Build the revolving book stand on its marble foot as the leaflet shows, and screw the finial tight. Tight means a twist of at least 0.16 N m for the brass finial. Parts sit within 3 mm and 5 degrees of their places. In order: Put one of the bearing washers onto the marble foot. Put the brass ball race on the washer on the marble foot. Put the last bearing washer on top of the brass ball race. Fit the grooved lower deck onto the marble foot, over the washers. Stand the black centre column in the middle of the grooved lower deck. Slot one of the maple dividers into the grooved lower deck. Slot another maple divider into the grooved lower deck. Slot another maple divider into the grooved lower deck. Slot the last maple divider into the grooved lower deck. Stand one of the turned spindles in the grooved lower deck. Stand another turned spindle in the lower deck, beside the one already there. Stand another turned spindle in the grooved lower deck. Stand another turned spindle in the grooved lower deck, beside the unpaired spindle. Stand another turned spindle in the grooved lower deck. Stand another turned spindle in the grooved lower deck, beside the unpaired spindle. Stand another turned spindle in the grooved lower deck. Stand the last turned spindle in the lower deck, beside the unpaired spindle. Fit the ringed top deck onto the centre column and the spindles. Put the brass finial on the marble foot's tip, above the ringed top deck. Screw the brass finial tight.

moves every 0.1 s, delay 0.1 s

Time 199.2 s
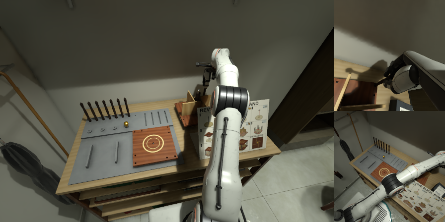C543 R571639470500600500515500599009t522550676i534580678m509580678r486560580l469559572e549571335

Rt500496500r500497509l500498504
Rt500499500m500504500r500498508l501497508
Ri499501500m500501500r500499504l500499505
Rr500500503l500500504
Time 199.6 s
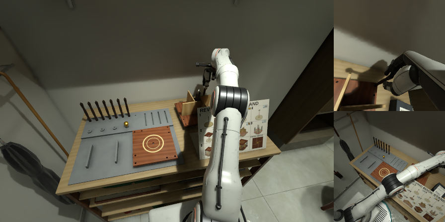C543 R571639470500600500515500599021t522545676i534587678m509587678r486557587l469557577e549571335

Rr500499504l500500502
Rr500500503l501500502
Rr500500503l501500502
Rt500499500l501500502
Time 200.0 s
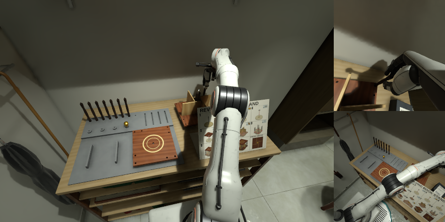C543 R571639470500600500515500599020t522546676i533587678m509587678r486557592l469556582e549571335

R500492499t500496500i500504500m500504500r500500502
R500480499l500499501
R500471498t500497500l500499501
R500470498
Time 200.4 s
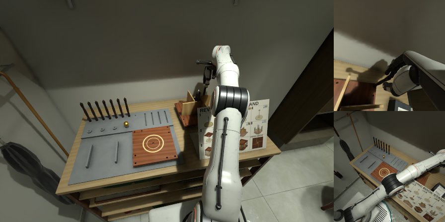C543 R571633470500600500515500599027t522543676i533591678m509591678r486557594l470556584e549571335

R497475498
R491482497
R480486493
R466487489
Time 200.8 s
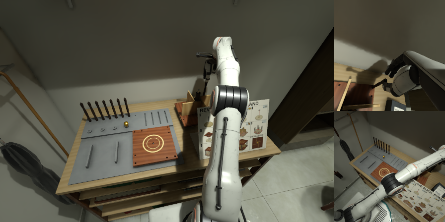C543 R568624469500600500515500599028t521542676i533591678m509591678r486557594l470555585e548570335

R455489486
R450493485
R448497484
R448499485
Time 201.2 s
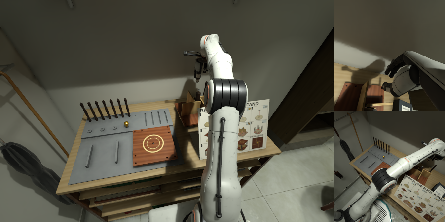C543 R549621464500600501515499599028t521542676i533591678m509591678r486557594l470555585e541560328

R448501486
R448502486
R449503486
R449504486
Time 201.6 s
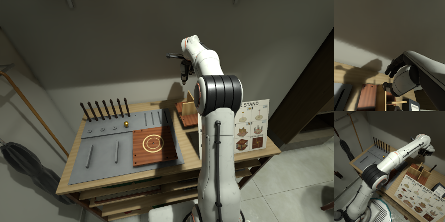C543 R526621458500600501515499599028t521542676i533591678m509591678r486557594l470555585e532554321

R449505486
R449505487
R449506487
R449506487
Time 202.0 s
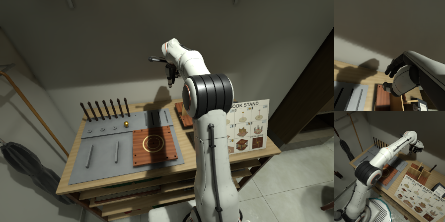C543 R504624452500600500515500599028t521542676i533591678m509591678r486557594l470555585e524552318

R449506486
R449507486
R450507486
R450507486500499500500
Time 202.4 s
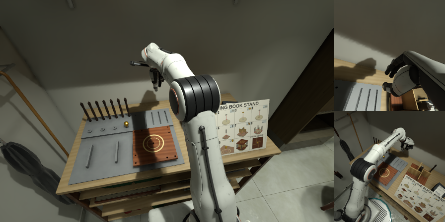C543 R481627447501600500515500599028t521542676i533591678m509591678r486557594l470555585e517552316

R450507486
R450507486
R450505486
R449506485
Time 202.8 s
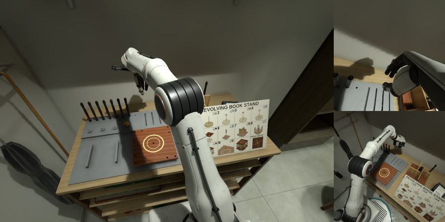C543 R459631441501600500515500599028t521542676i533591678m509591678r486557594l470555585e508555316

R452505487
R455504488
R463502490
R473501492
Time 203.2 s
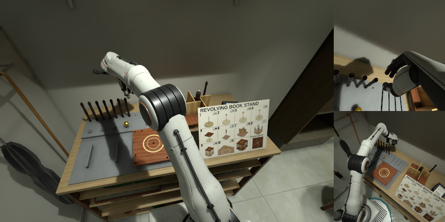C543 R438633435501600500515500599028t521542676i533591678m509591678r486557594l470555585e498560317

R484500495
hold
hold
R502498500
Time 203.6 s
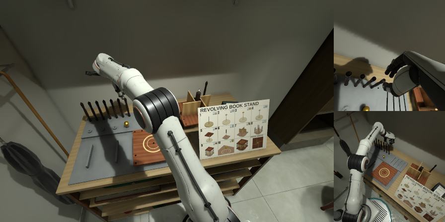C543 R432634434501600500515500599028t521542676i533591678m509591678r486557594l470555585e494563318

hold
R501499499
hold
hold
R503499499
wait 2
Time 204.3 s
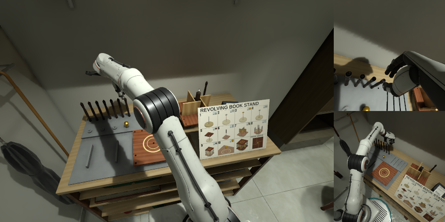C543 R432634434501600500515500599028t521542676i533591678m509591678r486557594l470555585e494563318

hold
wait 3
R501508499
R500517499
R500522499
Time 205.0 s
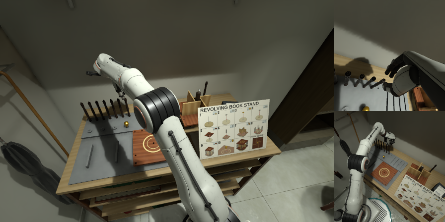C543 R432635434500600500515500599028t521542676i533591678m509591678r486557594l470555585e494563318

R500522499t500503500i500496500m500497500
R501522499t500505500i500494500m500495500
R501519499t500505500i500494500m500495500
R501510499t500504500i500494500m500495500
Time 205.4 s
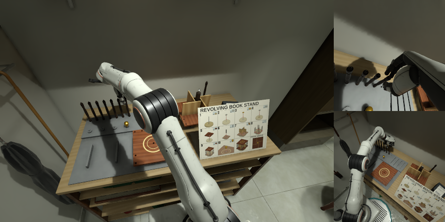C543 R432645434501600500515500599022t522545677i533588678m509588678r486557594l470555585e493564319

Rt500504500i500494500m500495500
Rt500504500i500494500m500495500
Rt500504500i500494500m500495500
Rt500504500i500493499m500495500
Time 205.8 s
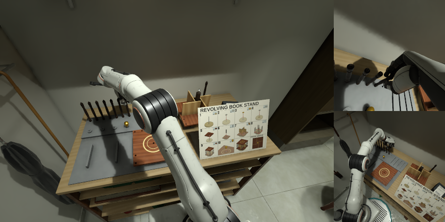C543 R432648434501600500515500599010t522550677i534580679m509582678r486557594l470555585e493565319

Rt499500500i500498499m500499500
Rt500504499i499498499m500499499r500500499l501500499
Rt501509497i499498499m500497498r500500496l501501497
R502498500t501511497i499496499m500495498l501501496
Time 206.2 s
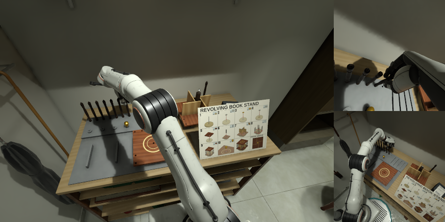C543 R432648434501600500515500599007t521551677i534577678m509580678r486557594l470555584e493565319

R502491500r500500496l501501496
R501484499i499494498m499494497r500500496l501501496
R502480499500502500500r500500496
R505481500500504500500r500501496l500501497
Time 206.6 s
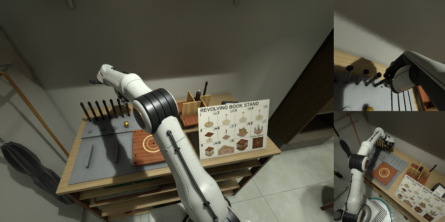C543 R432645434500600500515500599004t522553676i534576678m509580678r486557588l470557579e494564318

R516480503500505500500m500495498r499501496l500500497
R528478506500506500500r499501496l500501497
R540475508500506500500
R548475509500506500500r500501497l500501497
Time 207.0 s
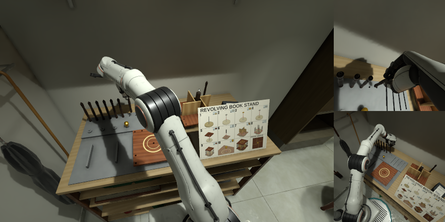C543 R438636435500600500522499598004t522553676i534576678m509579678r486558583l470558575e496562318

R551476510500506500500
R551478510500506500500r500502498l500501498
R550478509499506500500
R551479509499506499500
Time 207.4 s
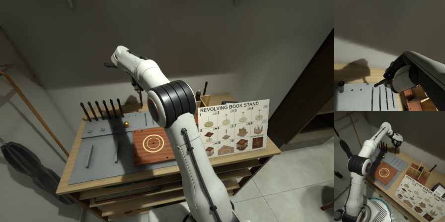C543 R459626440500600501531499595004t522553676i534576678m509579678r486559580l469559572e505556316

R553479509500506499500r499502499
R553480508500506499500
R552481507500507499500
R553481508500508499500
